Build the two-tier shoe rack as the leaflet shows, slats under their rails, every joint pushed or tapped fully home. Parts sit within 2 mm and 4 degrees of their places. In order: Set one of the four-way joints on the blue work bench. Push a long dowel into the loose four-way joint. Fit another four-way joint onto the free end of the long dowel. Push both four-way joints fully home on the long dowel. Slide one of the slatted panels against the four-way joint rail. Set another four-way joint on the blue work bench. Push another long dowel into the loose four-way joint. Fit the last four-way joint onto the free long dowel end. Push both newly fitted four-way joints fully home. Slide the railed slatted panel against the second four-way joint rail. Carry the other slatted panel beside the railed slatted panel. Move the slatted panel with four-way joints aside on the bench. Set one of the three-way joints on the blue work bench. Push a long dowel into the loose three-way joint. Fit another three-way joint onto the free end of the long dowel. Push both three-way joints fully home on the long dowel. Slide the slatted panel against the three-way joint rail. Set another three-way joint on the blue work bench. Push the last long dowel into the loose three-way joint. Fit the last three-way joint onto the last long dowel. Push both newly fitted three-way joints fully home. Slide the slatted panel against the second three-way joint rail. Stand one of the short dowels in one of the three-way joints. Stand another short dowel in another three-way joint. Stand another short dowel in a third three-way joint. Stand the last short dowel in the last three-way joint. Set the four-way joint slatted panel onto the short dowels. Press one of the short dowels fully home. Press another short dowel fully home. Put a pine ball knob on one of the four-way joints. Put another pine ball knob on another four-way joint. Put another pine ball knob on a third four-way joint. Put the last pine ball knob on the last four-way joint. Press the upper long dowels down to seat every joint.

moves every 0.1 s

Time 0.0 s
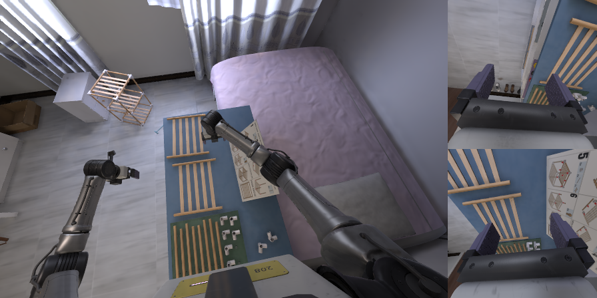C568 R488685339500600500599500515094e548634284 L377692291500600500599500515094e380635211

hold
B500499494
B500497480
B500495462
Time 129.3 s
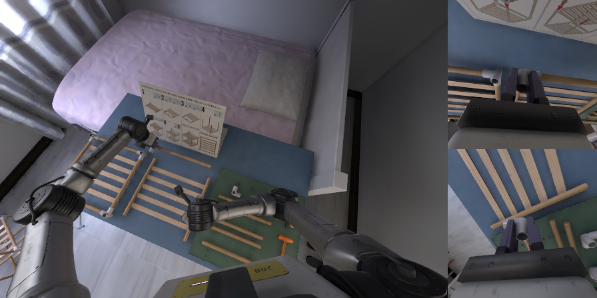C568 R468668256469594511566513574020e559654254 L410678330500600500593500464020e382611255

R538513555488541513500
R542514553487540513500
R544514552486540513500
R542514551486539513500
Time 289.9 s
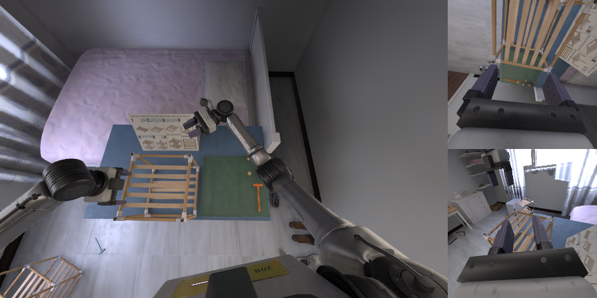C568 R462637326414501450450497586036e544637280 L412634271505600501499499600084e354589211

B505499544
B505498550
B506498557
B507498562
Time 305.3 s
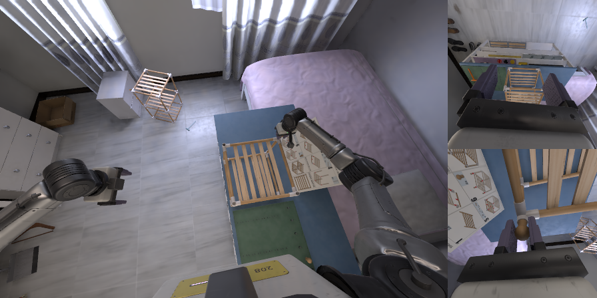C568 R580692345500600500401500486023e613623273 L412634271505600501499499600084e354589211

R500512499
R501511499
R501507500
R500506498499500500500
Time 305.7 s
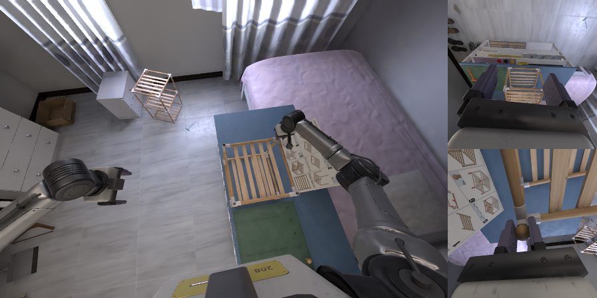C568 R581695345499600500401499486023e611625273 L412634271505600501499499600084e354589211

hold
hold
R500501499500500500500
hold
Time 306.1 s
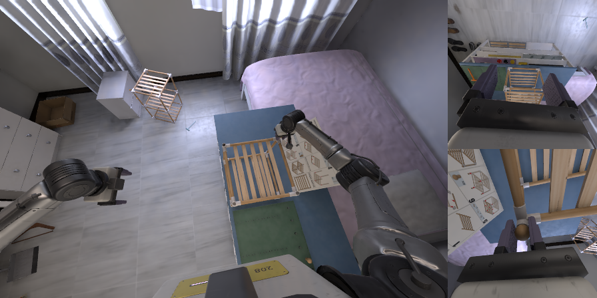C568 R580695345499600500401499486023e611624273 L412634271505600501499499600084e354589211

hold
R500501500
R500500500
hold
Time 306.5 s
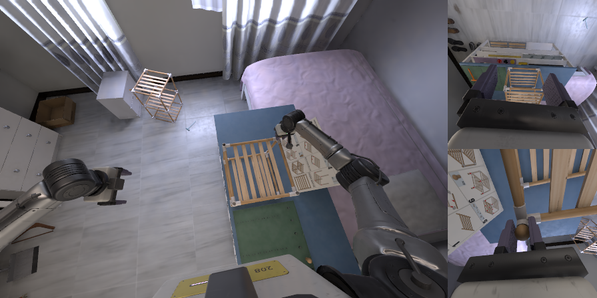C568 R580695345499600500401499486023e611624273 L412634271505600501499499600084e354589211

hold
hold
R500500500500500500519
R500502499
R500504498
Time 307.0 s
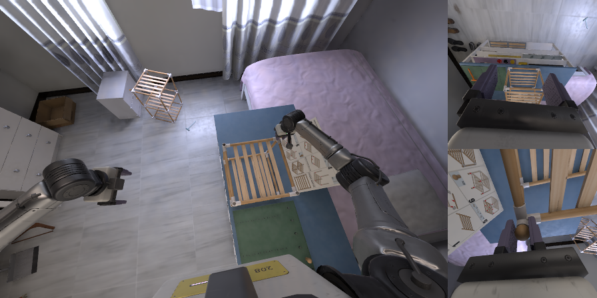C568 R580695345499600500401499486026e611624273 L412634271505600501499499600084e354589211

R501505498
hold
R500501500
hold
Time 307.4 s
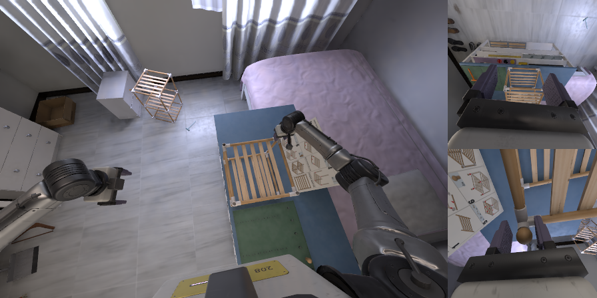C568 R581696344499600500401499486042e611625273 L412634271505600501499499600084e354589211

hold
hold
R500484500
R500469498499501500508
R502458490500503500500
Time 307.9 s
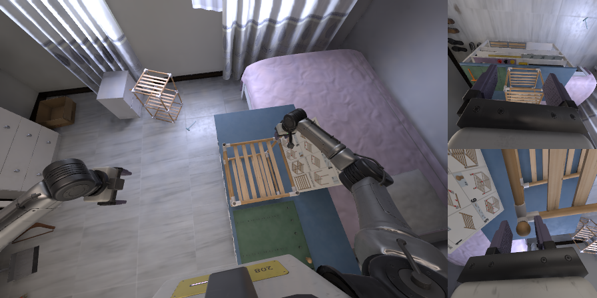C568 R581690344499600500401499486042e614623272 L412634271505600501499499600084e354589211

R502457477500506500500
R504466458499510500500
R505478445499513500500
R505489437499514500500
